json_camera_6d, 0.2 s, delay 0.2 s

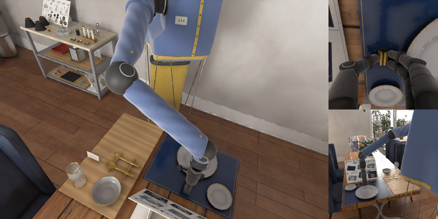R 132 408 980, -10 70 71, 39 -62 68, 23, tips 0 -24 177, 15 22 178, -15 22 178. Camera 1758, 10 -70 -70
{"arm": {"position": [0.132, 0.408, 0.980], "rotation": [-0.914, -0.343, 0.216, 0.394, -0.624, 0.675], "gripper": 0.023, "thumb": [0.000, -0.024, 0.177], "index": [0.015, 0.022, 0.178], "middle": [-0.015, 0.022, 0.178]}}

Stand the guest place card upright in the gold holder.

{"arm": {"position": [0.124, 0.398, 0.973], "rotation": [-0.914, -0.343, 0.216, 0.393, -0.624, 0.675], "gripper": 0.023, "thumb": [0.000, -0.023, 0.176], "index": [0.015, 0.023, 0.178], "middle": [-0.015, 0.022, 0.178]}}
